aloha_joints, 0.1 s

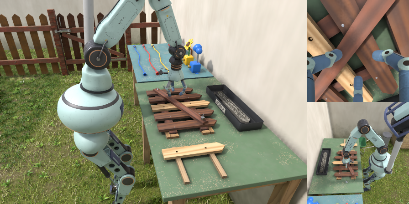R joints -7 28 123 -1 22 -21, 386 53 82, 0 1 -100, 87 49 1, 59, tips 0 -39 147, 31 19 146, -31 19 146. Torso joints 287. Base. Camera 64 -1003 673, 16 84 -51, 98 -18 0
[-0.126, 0.485, 2.146, -0.022, 0.382, -0.370, 0.41, 0.000, -0.039, 0.147, 0.031, 0.019, 0.146, -0.031, 0.019, 0.146, 0.287, 0.000, 0.000, 0.000]

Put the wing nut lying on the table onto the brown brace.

[-0.267, 0.514, 2.105, -0.069, 0.398, -0.303, 0.42, 0.000, -0.039, 0.146, 0.032, 0.020, 0.146, -0.032, 0.019, 0.146, 0.287, 0.000, 0.000, 0.000]
